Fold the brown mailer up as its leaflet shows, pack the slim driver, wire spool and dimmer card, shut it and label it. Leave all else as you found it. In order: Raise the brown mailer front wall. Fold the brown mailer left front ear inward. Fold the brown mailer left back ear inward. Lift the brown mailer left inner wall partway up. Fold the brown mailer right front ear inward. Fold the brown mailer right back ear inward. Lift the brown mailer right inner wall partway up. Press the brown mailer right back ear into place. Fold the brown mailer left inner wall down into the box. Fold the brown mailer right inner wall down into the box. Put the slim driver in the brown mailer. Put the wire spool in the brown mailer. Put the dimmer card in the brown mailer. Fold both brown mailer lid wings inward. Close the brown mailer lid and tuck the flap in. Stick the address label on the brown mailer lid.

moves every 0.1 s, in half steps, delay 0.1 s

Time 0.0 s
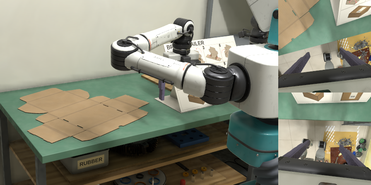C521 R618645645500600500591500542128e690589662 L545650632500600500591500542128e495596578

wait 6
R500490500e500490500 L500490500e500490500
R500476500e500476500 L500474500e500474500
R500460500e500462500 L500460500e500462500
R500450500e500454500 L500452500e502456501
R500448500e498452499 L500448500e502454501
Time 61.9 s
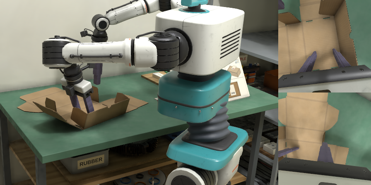C521 R468659692496600502567501574000e538569713 L457680643520595523575500433070e445591557

R615528535495500494500e587498554
R611534536493500492500
R601540537494500490500
R591548537494500490500
R585552537492500491500
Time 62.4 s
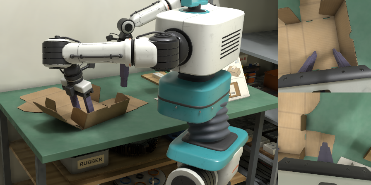C521 R497669702502600497567501574000e561572726 L457680643520595523575500433070e445591557

R577554537492500491500
R558556527495500491500e542538514
R534552515498500494500
R515536505
R503518503
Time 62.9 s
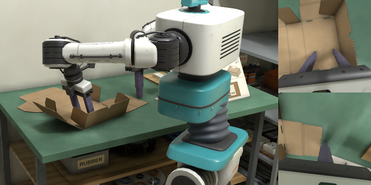C521 R511681708507599493567501574000e570580729 L457680643520595523575500433070e445591557

R498508501
hold
R498506501499500498500
hold
hold
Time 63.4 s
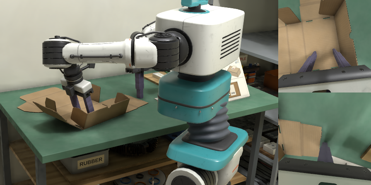C521 R511682708508599492567500574000e570580729 L457680643520595523575500433070e445591557

R490506498500498500500
R482506494
R478506490
R477506488
R485504492
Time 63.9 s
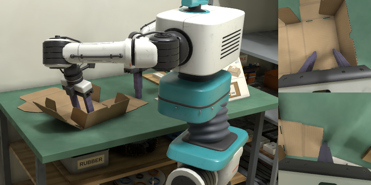C521 R509682707509599493567499575000e567580728 L457680643520595523575500433070e445591557

R488504492
hold
R492502494
R492500494
R492498494
R492494494
R491488492
R491484492
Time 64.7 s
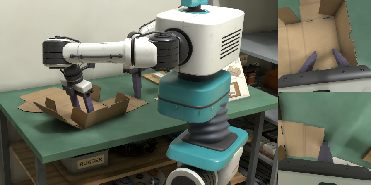C521 R508681706509599494566499575000e567580728 L457680643520595523575500433070e445591557

R489478491
R487472488
R484470485
R483470483
R480470480e492484497
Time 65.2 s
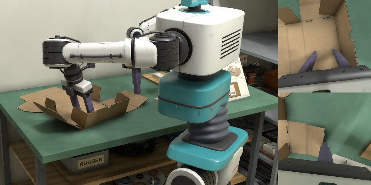C521 R507674705509599494567499575000e567577728 L457680643520595523575500433070e445591557

R477472477e488482495
R476476476
R480484480
R491492492
R509508513
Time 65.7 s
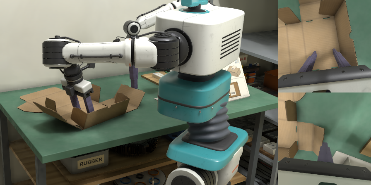C521 R504668701508599493566499575000e565574727 L457680643520595523575500433070e445591557

R525526531
R526544533
R518552524
R508550512
R501542504
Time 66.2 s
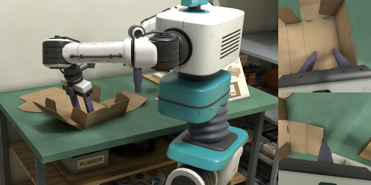C521 R509677707508599492566501575000e570579729 L457680643520595523575500433070e445591557

R495526497e487504498
R491512492
R488500492
R491492492
R491476492
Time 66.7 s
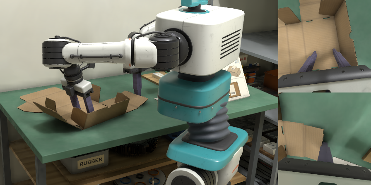C521 R508681706508599493566500575000e567580728 L457680643520595523575500433070e445591557

R488458489
R485450486
R484448485
R481450482
R479450479e482472492
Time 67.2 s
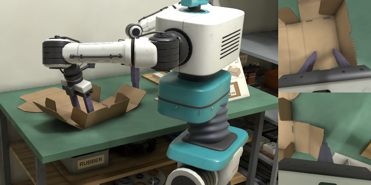C521 R505669702508599493566500575000e566575727 L457680643520595523575500433070e445591557

R475450474
R471452470
R467454465
R462456462
R455462454503500503500
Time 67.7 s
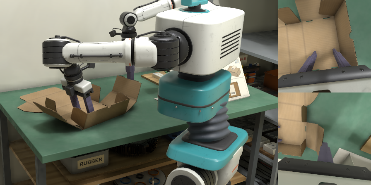C521 R497655694508599493566500575000e559568724 L457680643520595523575500433070e445591557

R451468450505500506500
R449476444505500509500e454474471
R447486442506500510500
R449496444507500508500
R450496448504498505500
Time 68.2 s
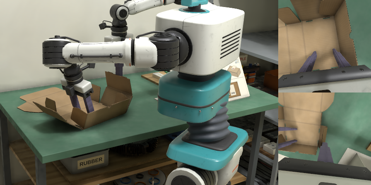C521 R484648679501600499566500575000e545563716 L457680643520595523575500433070e445591557

R465470469501490502500
R482444492498484501500
R494456502498486501500
hold
hold
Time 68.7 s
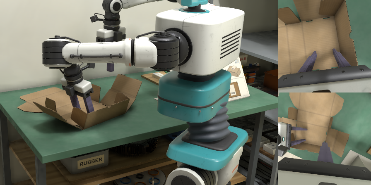C521 R478639673500600500559500581000e542560712 L457680643520595523575500433070e445591557

hold
hold
R492506507499488498540e497498497
R485512513499472498540
R477518520497452500540
R474524525497440500540
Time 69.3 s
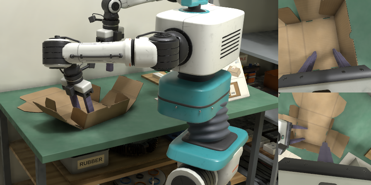C521 R476641675500600499546501589000e540562712 L457680643520595523575500433070e445591557

R471526528497434500540
R471526528499432498540
R471526528499432498540e483522493
R473526526497434500540e485516492
R474524525498438501540e486520493
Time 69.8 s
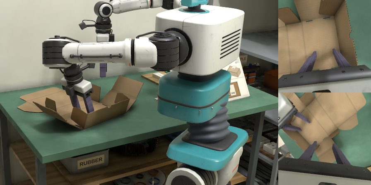C521 R469648682503600497485504599088e536570711 L457680643520595523575500433070e445591557

R474524525498440501532e486524493
R474528525498442501500
R477538523500446500500
R482558516500462500500
R489578509500480500500
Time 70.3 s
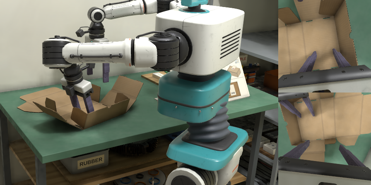C521 R463656688504600497437505577128e531578709 L457680643520595523575500433070e445591557

R495588507500492500500e492540494
R498582501
R505550490501504502500
R512518484500508500500
R510496484500512500500
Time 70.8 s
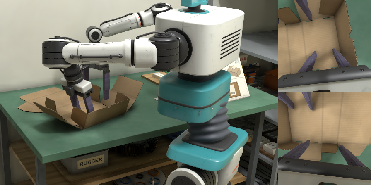C521 R463674687505600497433505574128e530586708 L457680643520595523575500433070e445591557

R507486486500512500500
R510480484499510498500
R512476484
R515474481497502497500
R520472480496502495500
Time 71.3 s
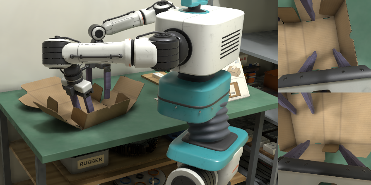C521 R466669684504600497440505580128e532582710 L457680643521595523574500432070e445591557

R523472477493502492500
R526474475492500491500
R527478474492500491500e505482503
R529482472492498491500
R530488474493496492500
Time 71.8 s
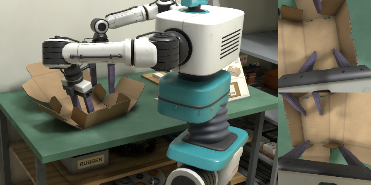C521 R472662679508599493440511580128e534578711 L457680644521595523573500432070e445591557

R531494478493492492500
R534500481493484495500
R535504485493476498500
R529510491497476500500
R520514493500480503500
